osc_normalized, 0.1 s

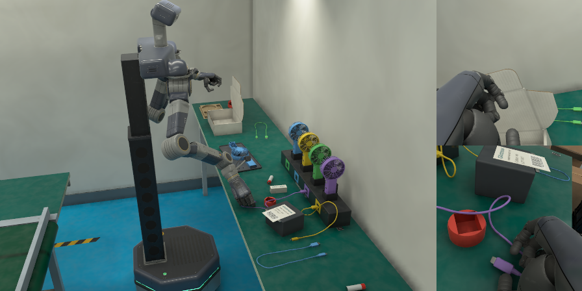R 351 -436 1, 41 -3 -91, 5 -100 6, 16, tips 17 25 107, 17 69 108, 6 44 72, -10 41 63, -22 40 57. L 351 349 305, 44 -16 -88, -86 -34 -37, 17, tips 17 -25 106, 17 -70 108, 6 -44 74, -10 -40 66, -22 -39 59. Base. Camera -78 -1961 1051, 16 89 -43, 98 -20 -4

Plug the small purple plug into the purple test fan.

[-0.018, 0.000, 0.053, 0.000, 0.000, 0.000, 0.66, 0.000, 0.000, 0.000, 0.000, 0.000, 0.000, 0.000, 0.000, 0.000, 0.000, 0.000, 0.000, 0.000, 0.000, 0.000, 0.000, 0.000, 0.000, 0.000, 0.000, 0.000, 0.64, 0.000, 0.000, 0.000, 0.000, 0.000, 0.000, 0.000, 0.000, 0.000, 0.000, 0.000, 0.000, 0.000, 0.000, 0.000, 0.000, 0.000, 0.000]
